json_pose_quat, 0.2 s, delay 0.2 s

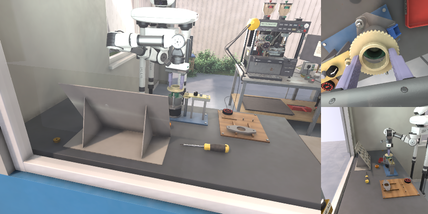R 595 179 179, 0 1 -100, -24 -97 0, 50. Base. Camera 1575 303 517, -89 -18 -43, -22 97 4
{"arm": {"position": [0.595, 0.179, 0.179], "rotation": [0.002, -0.992, 0.123, 0.002], "gripper": 0.050}, "base": [0.000, 0.000, 0.000]}

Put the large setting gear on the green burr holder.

{"arm": {"position": [0.595, 0.180, 0.175], "gripper": 0.033}}
